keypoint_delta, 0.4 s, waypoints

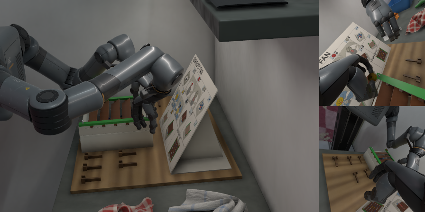R -71 579 1338, 2 100 2, -64 0 77, 37, tips 17 20 124, 26 74 125, 6 74 124, -13 40 66. L -79 584 1531, -2 100 2, -84 -3 55, 9, tips 17 -28 107, 25 -63 108, 6 -45 64, -14 -42 57. Base. Camera 741, -2 36 93, 100 5 0

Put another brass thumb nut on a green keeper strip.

R500500500497500504503500497t500500500i500500500m500500500r500500500 L508519487509501492494501502t501496498i500506498m500501501r500500500 B500500500
